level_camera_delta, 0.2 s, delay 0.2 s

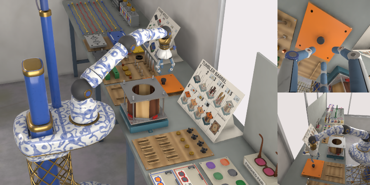R 156 1209 2207, 1 100 4, 26 4 -96, 52, tips 0 -34 147, 29 17 147, -29 17 147. Base. Camera 1349, 0 53 85, 100 0 0

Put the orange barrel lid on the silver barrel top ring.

R502552525500506497501t500500500i500500500m500500500 B500500500
